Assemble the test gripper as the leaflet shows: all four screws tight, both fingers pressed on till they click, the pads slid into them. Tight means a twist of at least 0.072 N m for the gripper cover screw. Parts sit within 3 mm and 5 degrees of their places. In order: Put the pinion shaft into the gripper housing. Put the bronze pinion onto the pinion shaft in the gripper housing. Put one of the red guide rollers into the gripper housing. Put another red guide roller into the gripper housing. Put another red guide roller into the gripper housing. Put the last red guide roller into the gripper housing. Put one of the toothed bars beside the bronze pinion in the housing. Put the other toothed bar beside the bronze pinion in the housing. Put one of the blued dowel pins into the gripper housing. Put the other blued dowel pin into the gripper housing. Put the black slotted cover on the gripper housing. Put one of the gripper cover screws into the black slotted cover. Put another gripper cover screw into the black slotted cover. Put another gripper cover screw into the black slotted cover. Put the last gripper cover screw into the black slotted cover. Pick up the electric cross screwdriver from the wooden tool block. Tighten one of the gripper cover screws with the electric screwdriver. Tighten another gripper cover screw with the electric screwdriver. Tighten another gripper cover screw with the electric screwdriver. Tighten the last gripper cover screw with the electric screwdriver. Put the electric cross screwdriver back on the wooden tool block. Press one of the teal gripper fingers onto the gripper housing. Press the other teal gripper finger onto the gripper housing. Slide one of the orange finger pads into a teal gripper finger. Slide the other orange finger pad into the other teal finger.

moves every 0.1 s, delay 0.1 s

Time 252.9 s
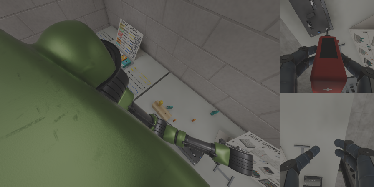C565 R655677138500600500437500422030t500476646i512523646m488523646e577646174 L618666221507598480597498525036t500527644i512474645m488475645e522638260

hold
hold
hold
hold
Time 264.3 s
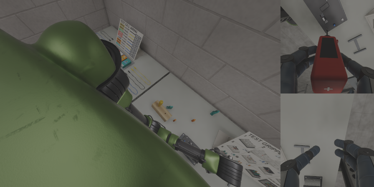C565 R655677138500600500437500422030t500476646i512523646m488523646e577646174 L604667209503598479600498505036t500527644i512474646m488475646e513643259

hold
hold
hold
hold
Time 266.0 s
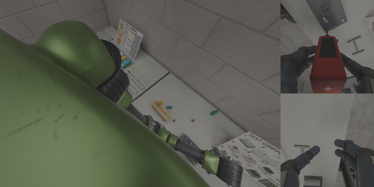C565 R655677138500600500437500422030t500476646i512523646m488523646e577646175 L604667209505598479599498515036t500527644i512474646m488474645e513642258

hold
L498498500500497500500
L498497500
L499494500
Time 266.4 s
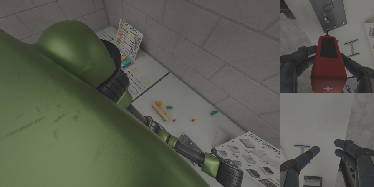C565 R655677138500600500437500422030t500476646i512523646m488523646e577646175 L604667209507598480597498522036t500527644i512474646m488474645e513642258

L498487501
L496480504
L490477515500498499500
L483478528500496499500
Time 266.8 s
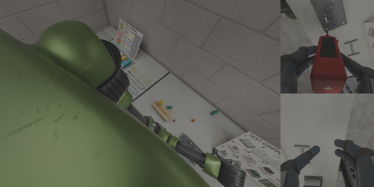C565 R655677138500600500437500422030t500476646i512523646m488523646e577646175 L603663210506598480597498522036t500527644i512474646m488474646e513642257

L475483543500494500500
L470487553500494500500
L466491558500493500500
L465493560500493500500
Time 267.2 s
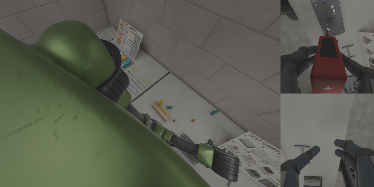C565 R655677138500600500437500422030t500476646i512523646m488523646e577646175 L596657223509598480596497528036t500527644i512474646m488474646e508646263

L465495559500493500500
L465497559500493500500
L465498560500493501500
L465499560500493500500
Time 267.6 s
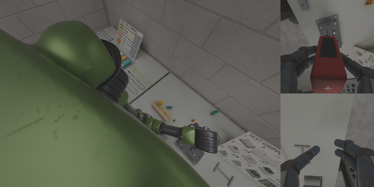C565 R655677138500600500437500422030t500476646i512523646m488523646e577646174 L585655243511597480593497536036t500527644i512474646m488474646e496651273

L465499560500493500500
L465500560501493500500
L465501560501493500500
L466503560501493500500
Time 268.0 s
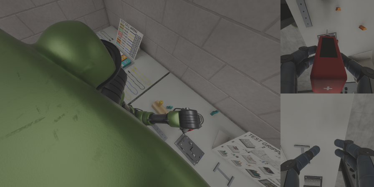C565 R655677138500600500437500422030t500476646i512523646m488523646e577646174 L572655267513597481589497545036t500527644i512474646m488474646e479654280

L466504560500493500500
L467506557500493500500
L472509547500494500500
L479512534501496500500
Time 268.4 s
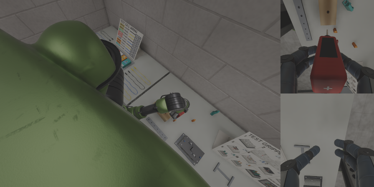C565 R655677138500600500437500422030t500476646i512523646m488523646e577646174 L561657288515597482585497552036t500527644i512474646m488474646e467654280

L488509519
L494504508501499500500
hold
hold
